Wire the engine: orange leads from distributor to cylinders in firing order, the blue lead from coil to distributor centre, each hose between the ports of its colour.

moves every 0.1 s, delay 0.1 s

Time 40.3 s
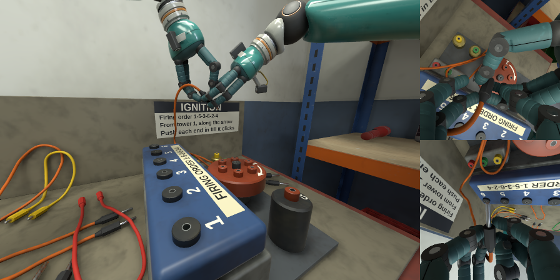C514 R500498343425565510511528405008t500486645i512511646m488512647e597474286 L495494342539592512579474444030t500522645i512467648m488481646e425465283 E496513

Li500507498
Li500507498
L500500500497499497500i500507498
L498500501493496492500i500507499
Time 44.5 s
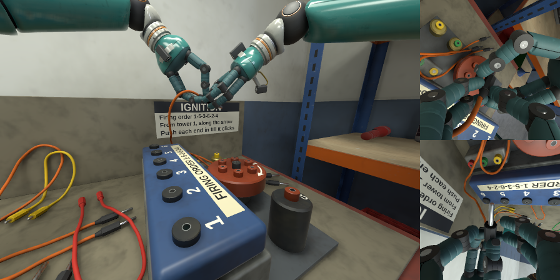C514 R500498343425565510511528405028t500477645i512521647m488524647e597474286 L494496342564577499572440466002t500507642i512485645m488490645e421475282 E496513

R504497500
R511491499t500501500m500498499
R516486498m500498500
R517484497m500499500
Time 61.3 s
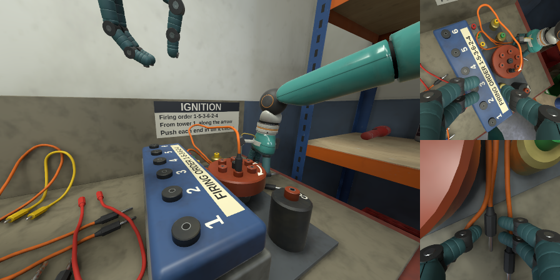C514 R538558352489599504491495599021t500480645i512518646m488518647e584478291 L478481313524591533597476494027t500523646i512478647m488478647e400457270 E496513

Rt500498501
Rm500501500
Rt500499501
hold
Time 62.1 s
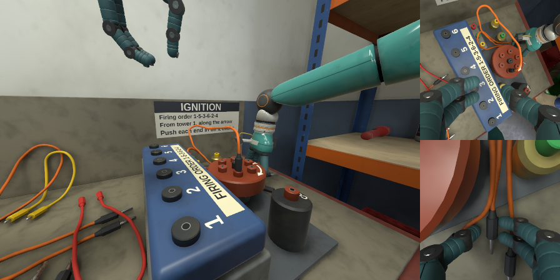C514 R537558352490599499490500599022t500479646i512519646m488518646e581479292 L478481313524591533597476494027t500523646i512478647m488478647e399457271 E496513

R498501500t500506499i500501500m500496500
Rt500506499i500502500m500495500
hold
Rt500502500m500496500
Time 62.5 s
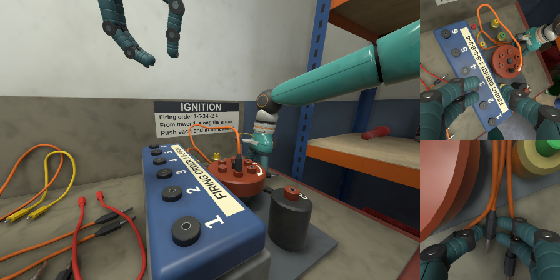C514 R537558352490599499490500599015t500485645i512518647m488514646e581479292 L478481313524591533597476494027t500523646i512478647m488478647e399457271 E496513

Rt500503499i500496499m500498499
Rt500509496i500492497m500493497
Rt500514494i500488496m500490496
Rt500514494m500489496
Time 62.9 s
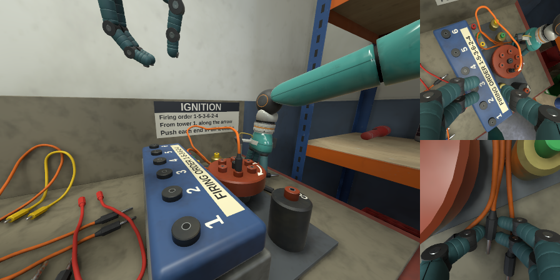C514 R537558352490599499490500600012t500486645i512517646m488513646e581479292 L478481313524591533597476494027t500523646i512478647m488478647e399457270 E496513

hold
hold
hold
hold
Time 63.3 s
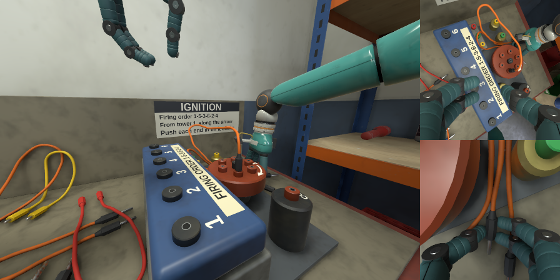C514 R537558352489599499490500600010t500487645i512516646m488513646e581479292 L478481313524591533597476494027t500523646i512478647m488478647e400457270 E496513

hold
hold
R500498500 L505502504
R500493500 L511504508
R500483500e502487500 L519507514
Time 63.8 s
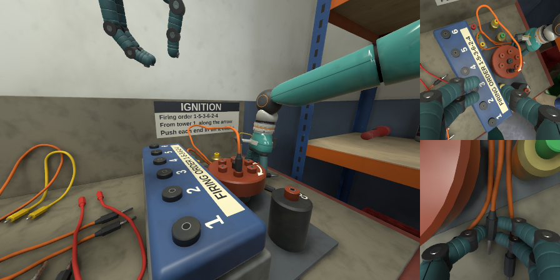C514 R537558352489599499490500600010t500487645i512516646m488513646e582479292 L479481314524591533597476494027t500523646i512478647m488478647e402458272 E496513

R500473500e503482499 L525509519
R499462499e504478498 L532512523
R497453497e506474497 L536513526
R493446494501500503500e510471495 L534513524501500499500
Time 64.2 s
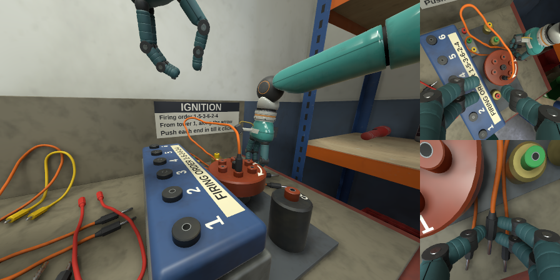C514 R536544352489599499490500600010t500487645i512516646m488513646e584469291 L491486323524592532597477494027t500523646i512478647m488478647e414459278 E496513

R490445490503499507500e519472491 L528511520
R485451484509496517500e539480482 L519506514
R481465478514494527500e555495473 L512505509
R480476477518494532500e559507468 L507502504
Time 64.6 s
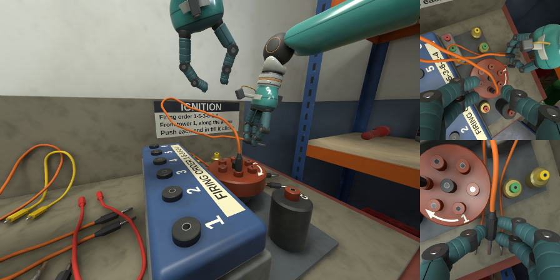C514 R532525348477597506488492599010t500487645i512516646m488513646e592461287 L500490330525591533597476494027t500523646i512478647m488478647e423460281 E496513

R479483477520494533500e553516467 L502501501500500500500
R479491477520494533500e545525469
R478491479521494533500e536531471
R479494480521495532500e527539475 L500499500
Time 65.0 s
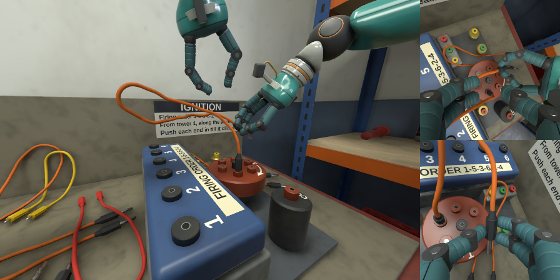C514 R522516339435571526491459591010t500487645i512516646m488513646e615466274 L502490331525591533597476494027t500523646i512478647m488478647e424461282 E496513

R480494480522497531500e520549478
R482497483519499527500e511564481
R485498486516500523500e502579480
R490497491513500517500e495573480
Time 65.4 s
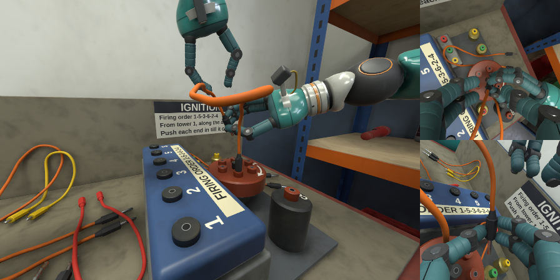C514 R512512330411528537510433574010t500487645i512516646m488513646e623486265 L502491331525591533597476494027t500523646i512478647m488478647e424461282 E496513

R493499494509500512500e491555484
R496498497e493530491
R497500498501500502500e496512496
Re499503499
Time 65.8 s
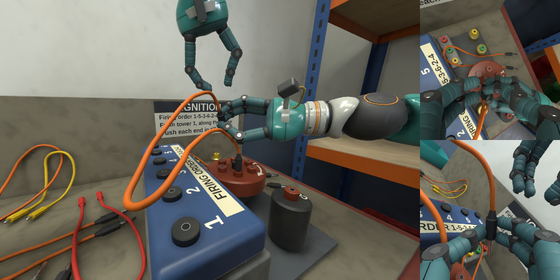C514 R509511328408506539523427564010t500487645i512516646m488513646e621509258 L502490331525591533597476494027t500523646i512478647m488478647e424460282 E496513

R499501500
hold
hold
hold
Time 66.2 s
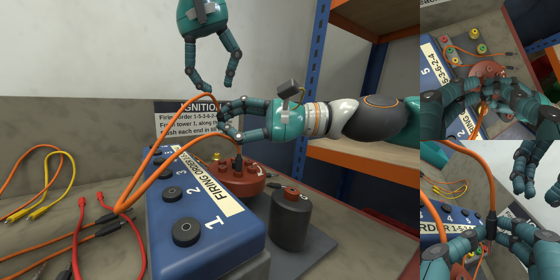C514 R509511327408506539523427564010t500488645i512516646m488513646e621510258 L502490331525591533597476494027t500523646i512478647m488478647e424461282 E496513

hold
hold
hold
hold
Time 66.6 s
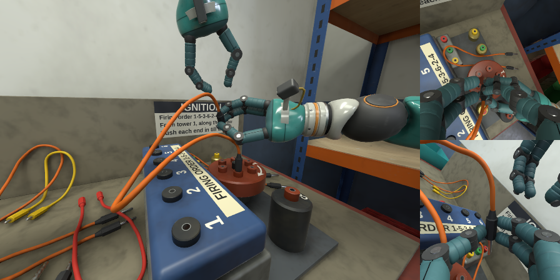C514 R509511327408506539523427564010t500488645i512516646m488513646e621510258 L502490331525591533597476494027t500523646i512478647m488478647e424461282 E496513

hold
hold
hold
hold
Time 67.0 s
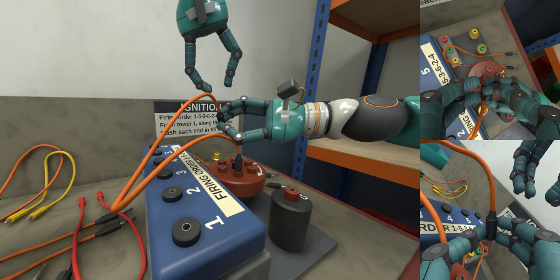C514 R509511327408506539523427564010t500488645i512516646m488513646e621510258 L502490331525591533597476494027t500523646i512478647m488478647e424461282 E496513

L500507497501503503500
L501514493503507506500
L502522489504510508500
L502525487504512510500
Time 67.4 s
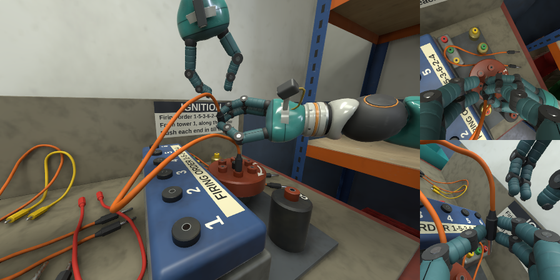C514 R509511327408506539523427564010t500488645i512516646m488513646e621510258 L502493330522592534597480489027t500523646i512478647m488478647e424461282 E496513

L502525489504511510500
L503522493503509507500
L502518498501505504500
L502513501
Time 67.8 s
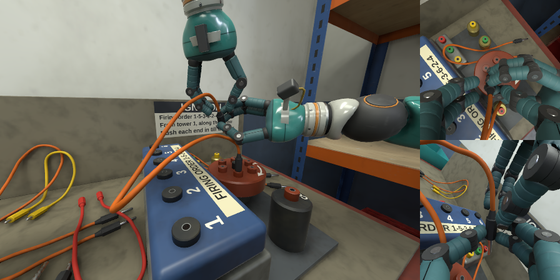C514 R509511327408506539523427564010t500488645i512516646m488513646e621510258 L503503326516592536596494473027t500523646i512478647m488478647e425464283 E496513

L501507502
hold
hold
hold
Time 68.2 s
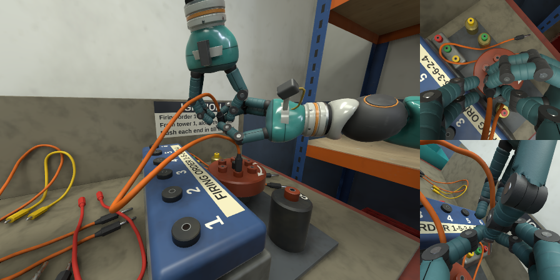C514 R509511327408506539523427564010t500488645i512516646m488513646e621510258 L503507326515592535596496472027t500523646i512478647m488478647e425466283 E496513

L500499501t500496500i500503500m500504500
L500498502t500494500i500505500m500506500
L501498502t500494500i500505500
Lt500494500i500505500m500506500
L500500500t500494500i500505500m500506500
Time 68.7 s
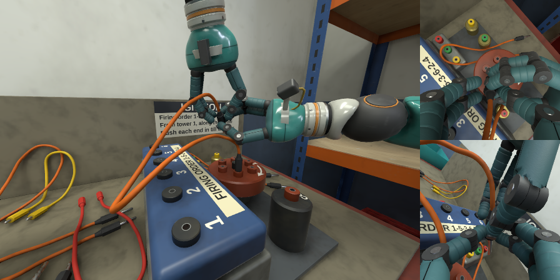C514 R509511327408506539523427564010t500488645i512516646m488513646e621510258 L503507327515592535596495472018t500518646i512482647m488483647e426466283 E496513

Lt500494500i500505500m500506500
Lt500499500i500505500m500506500
Lt500500499i500500499m500506499
Lt500496498i500502499m500501499
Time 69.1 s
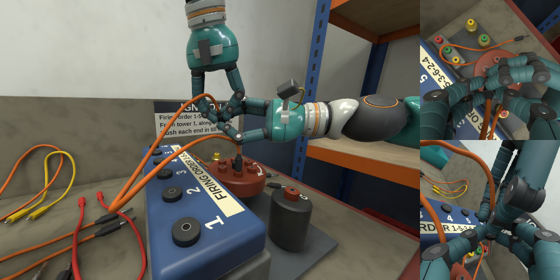C514 R509511327408506539523427564010t500488645i512516646m488513646e621510258 L503507327515592535596495472010t500514647i512485647m488489647e426466283 E496513

Lt500486495i500508497m500506497
Lt500477490i500516494m500513494
Lt500473485i500521491m500519491
Lt500475486m500520490
